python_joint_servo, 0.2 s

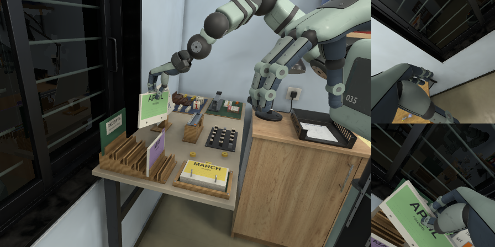R joints 130 25 38 92 52 11 6, 630 -249 1092, 18 4 -98, 84 -52 13, 2, tips 13 32 105, 17 47 105, 3 46 105, -11 45 102. L joints 155 45 55 108 70 -14 -30, 492 242 1245, 0 0 -100, -100 0 0, 81, tips 13 10 103, 18 -89 104, 3 -89 105, -11 -90 102. Torso joints 805. Base. Camera 661 472 1315, -17 -90 -40, -99 15 8
right.servo_j([2.263, 0.428, 0.669, 1.602, 0.909, 0.186, 0.105])
right.gripper.move(0.002)
right.move_thumb(0.013, 0.032, 0.105)
right.move_index(0.017, 0.047, 0.105)
right.move_middle(0.003, 0.046, 0.105)
right.move_ring(-0.011, 0.045, 0.102)
left.servo_j([2.697, 0.778, 0.966, 1.887, 1.225, -0.240, -0.523])
left.gripper.move(0.081)
left.move_thumb(0.013, 0.010, 0.103)
left.move_index(0.018, -0.089, 0.104)
left.move_middle(0.003, -0.089, 0.105)
left.move_ring(-0.011, -0.090, 0.102)
torso.move(0.805)
base.move(0.000, 0.000, 0.000)

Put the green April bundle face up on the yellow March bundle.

right.servo_j([2.267, 0.499, 0.697, 1.642, 0.928, 0.122, 0.202])
right.gripper.move(0.000)
right.move_thumb(0.013, 0.049, 0.098)
right.move_index(0.017, 0.038, 0.102)
right.move_middle(0.003, 0.041, 0.103)
right.move_ring(-0.011, 0.043, 0.101)
